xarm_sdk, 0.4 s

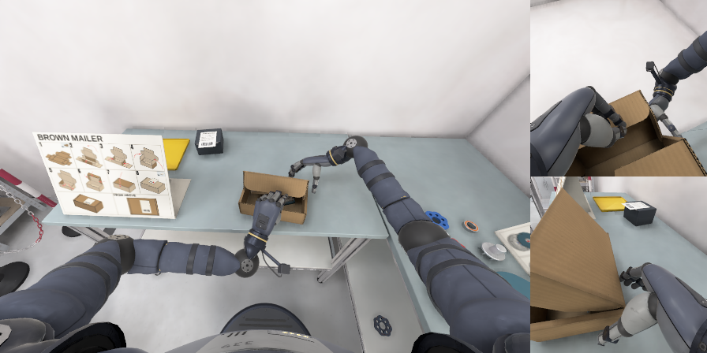R 575 -128 917, -39 30 -87, 62 79 0, 91, tips 15 -6 125, 21 100 125, 4 100 125, -13 101 121, -28 100 104. L 465 -52 976, 83 -47 -30, -31 6 -95, 0, tips 13 -41 124, 17 -50 125, 6 -44 71, -10 -40 62, -22 -39 57. Base. Head 1 49. Camera 128 2 1467, 65 2 -76, 2 -100 0
right.set_servo_cartesian([575.3, -128.3, 916.6, -179.8, -29.9, 141.9])
right.set_gripper_position(808)
right.move_thumb(15.1, -6.4, 124.7)
right.move_index(21.1, 99.7, 125.4)
right.move_middle(4.1, 100.1, 125.4)
right.move_ring(-12.7, 101.0, 121.4)
right.move_little(-27.7, 100.2, 104.4)
left.set_servo_cartesian([465.4, -52.4, 975.8, -107.4, -5.5, -117.7])
left.set_gripper_position(0)
left.move_thumb(13.1, -41.3, 124.2)
left.move_index(17.1, -50.4, 125.4)
left.move_middle(6.4, -43.7, 70.6)
left.move_ring(-9.9, -40.3, 62.5)
left.move_little(-21.5, -39.1, 56.6)
base.move(0.0, 0.0, 0.0)
head.move(1.4, 49.1)

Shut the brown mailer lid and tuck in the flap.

right.set_servo_cartesian([574.3, -128.1, 916.5, -179.8, -30.0, 142.3])
right.set_gripper_position(791)
right.move_thumb(15.1, -6.9, 124.4)
right.move_index(22.4, 95.3, 126.4)
right.move_middle(4.2, 100.2, 125.4)
right.move_little(-27.7, 100.6, 104.9)
left.set_servo_cartesian([485.4, -56.2, 975.6, -107.9, -5.8, -117.6])
left.move_thumb(16.0, -57.2, 118.3)
left.move_index(19.2, -35.2, 119.3)
left.move_middle(6.4, -43.7, 69.7)
left.move_ring(-9.9, -41.3, 61.5)
left.move_little(-21.5, -40.1, 55.6)
base.move(0.1, 0.0, 0.0)
